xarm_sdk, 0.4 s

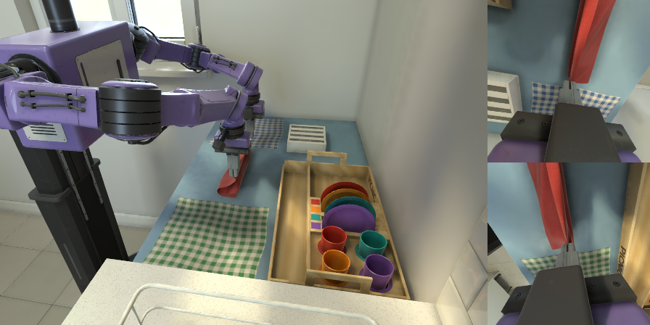R 452 13 899, 0 0 -100, 100 -1 0, 2. L 462 248 899, 0 -1 -100, -100 1 0, 2. Base. Camera 621 -717 1405, -16 83 -54, 98 17 -2
right.set_servo_cartesian([451.9, 12.6, 899.1, -179.9, -0.1, 89.6])
right.set_gripper_position(17)
left.set_servo_cartesian([461.6, 247.7, 898.6, 179.9, -0.5, -90.7])
left.set_gripper_position(17)
base.move(0.0, 0.0, 0.0)

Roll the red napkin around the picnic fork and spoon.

right.set_servo_cartesian([481.2, 11.7, 886.8, -180.0, 0.0, 89.6])
right.set_gripper_position(26)
left.set_servo_cartesian([491.2, 247.5, 887.3, 180.2, -0.3, -90.6])
left.set_gripper_position(26)
